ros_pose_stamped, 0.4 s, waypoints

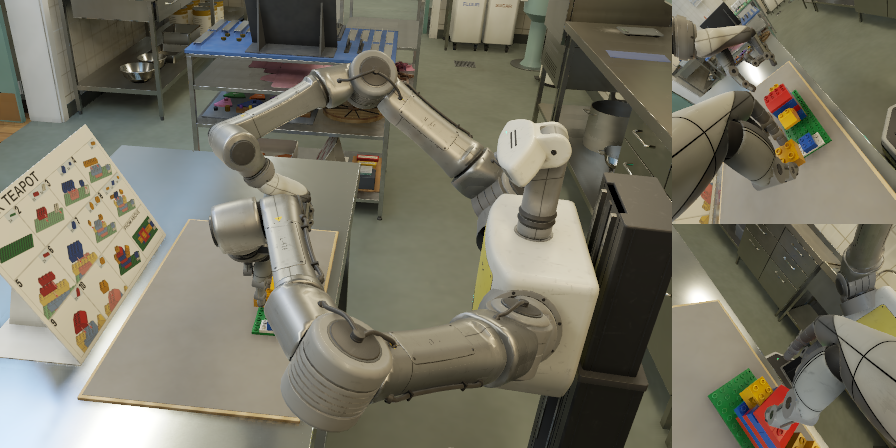R 536 -102 1004, 0 1 -100, -87 -50 -1, 47, tips 12 8 134, 17 94 135, 7 47 78, -11 44 69. L 524 126 999, 0 0 -100, -10 100 0, 13, tips 15 -31 134, 16 -73 135, 7 -48 68, -11 -47 60. Base. Camera 241 1046 1702, 14 -85 -50, -98 -18 3
right_pose: {position: {x: 0.5360, y: -0.1018, z: 1.0037}, orientation: {x: -0.866, y: 0.500, z: 0.002, w: 0.007}}
right_gripper: {position: 0.0467}
right_thumb: {thumb_x: 0.0116, thumb_y: 0.0078, thumb_z: 0.1337}
right_index: {index_x: 0.0166, index_y: 0.0940, index_z: 0.1351}
right_middle: {middle_x: 0.0071, middle_y: 0.0475, middle_z: 0.0779}
right_ring: {ring_x: -0.0106, ring_y: 0.0442, ring_z: 0.0691}
left_pose: {position: {x: 0.5243, y: 0.1259, z: 0.9990}, orientation: {x: 0.049, y: -0.999, z: 0.001, w: 0.001}}
left_gripper: {position: 0.0132}
left_thumb: {thumb_x: 0.0154, thumb_y: -0.0312, thumb_z: 0.1339}
left_index: {index_x: 0.0164, index_y: -0.0731, index_z: 0.1351}
left_middle: {middle_x: 0.0070, middle_y: -0.0482, middle_z: 0.0682}
left_ring: {ring_x: -0.0108, ring_y: -0.0469, ring_z: 0.0604}
base: {forward: 0.0000, left: 0.0000, turn_left: 0.000}

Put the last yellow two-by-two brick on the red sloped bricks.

right_pose: {position: {x: 0.5345, y: -0.1589, z: 1.0059}, orientation: {x: -0.954, y: 0.299, z: -0.002, w: 0.003}}
right_gripper: {position: 0.0463}
right_thumb: {thumb_x: 0.0114, thumb_y: 0.0077, thumb_z: 0.1336}
right_index: {index_x: 0.0168, index_y: 0.0940, index_z: 0.1351}
right_middle: {middle_x: 0.0071, middle_y: 0.0467, middle_z: 0.0794}
right_ring: {ring_x: -0.0104, ring_y: 0.0440, ring_z: 0.0706}
left_pose: {position: {x: 0.5293, y: 0.0173, z: 1.0009}, orientation: {x: 0.048, y: -0.999, z: 0.009, w: -0.002}}
left_gripper: {position: 0.0000}
left_thumb: {thumb_x: 0.0174, thumb_y: -0.0513, thumb_z: 0.1278}
left_index: {index_x: 0.0191, index_y: -0.0532, index_z: 0.1292}
left_middle: {middle_x: 0.0070, middle_y: -0.0483, middle_z: 0.0681}
left_ring: {ring_x: -0.0107, ring_y: -0.0469, ring_z: 0.0604}
